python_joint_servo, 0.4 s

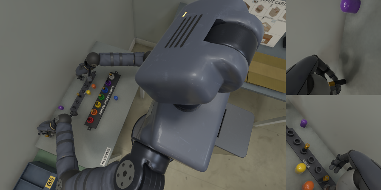R joints 31 13 -36 83 22 -66 10, 601 -66 938, 0 -1 -100, 91 42 0, 35, tips 16 22 125, 24 72 125, 6 72 125, -10 40 66, -22 39 59. L joints 45 32 -74 72 -3 -70 43, 625 336 893, 5 70 -71, -100 6 -1, 2, tips 17 -34 124, 16 -57 126, 7 -44 67, -10 -42 60, -21 -40 54. Torso joints 854. Base. Camera 96 153 1777, 14 -31 -94, -90 -44 0
right.servo_j([0.546, 0.224, -0.634, 1.457, 0.379, -1.145, 0.170])
right.gripper.move(0.035)
right.move_thumb(0.016, 0.022, 0.125)
right.move_index(0.024, 0.072, 0.125)
right.move_middle(0.006, 0.072, 0.125)
right.move_ring(-0.010, 0.040, 0.066)
right.move_little(-0.022, 0.039, 0.059)
left.servo_j([0.792, 0.566, -1.285, 1.252, -0.049, -1.230, 0.748])
left.gripper.move(0.002)
left.move_thumb(0.017, -0.034, 0.124)
left.move_index(0.016, -0.057, 0.126)
left.move_middle(0.007, -0.044, 0.067)
left.move_ring(-0.010, -0.042, 0.060)
left.move_little(-0.021, -0.040, 0.054)
torso.move(0.854)
base.move(0.000, 0.000, 0.000)

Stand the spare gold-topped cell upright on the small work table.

right.move_ring(-0.010, 0.040, 0.065)
right.move_little(-0.021, 0.040, 0.059)
left.servo_j([0.793, 0.567, -1.285, 1.254, -0.047, -1.230, 0.746])
left.gripper.move(0.003)
left.move_thumb(0.016, -0.033, 0.124)
left.move_index(0.016, -0.059, 0.126)
left.move_middle(0.006, -0.044, 0.067)
left.move_ring(-0.010, -0.042, 0.059)
